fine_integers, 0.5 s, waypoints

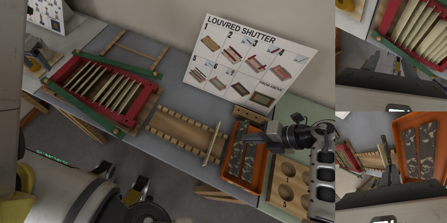R 385 -452 976, 5 52 -85, -9 -85 -52, 5. L 354 322 1043, 0 0 -100, 16 -99 0, 60. Base. Camera 127 -220 1486, 45 11 -89, 34 -94 6
38473,-45218,97570,-25859,1377,-314,477,35387,32208,104267,31279,2545,27,5978,0,0,0

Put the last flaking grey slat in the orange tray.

37872,-51038,96920,-26120,1393,-296,0,35382,32212,104266,31284,2547,24,5978,-1,-1,0
